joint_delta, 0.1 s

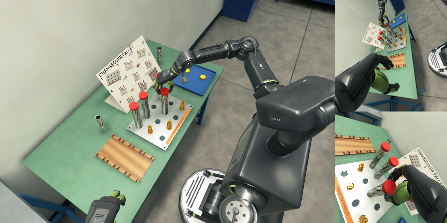R joints 100 53 -97 103 85 -54 19, 531 -184 225, 0 0 -100, 83 55 0, 40, tips 14 18 124, 24 73 125, 6 73 125, -10 43 56, -22 42 51. L joints 63 88 -33 102 123 -92 -42, 353 388 336, 0 0 -100, -42 91 -1, 52, tips 15 -14 124, 24 -80 125, 6 -80 125, -10 -40 66, -22 -39 59. Torso joints 447. Base. Camera 194 352 977, 28 -48 -83, -86 -50 0

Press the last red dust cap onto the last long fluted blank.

R521499479500513505499506t500496500i500504500m501504500r500500500l501500501 L501501501501501499501501t500500499i500500500m501500501r500500500l500500500 B500500500
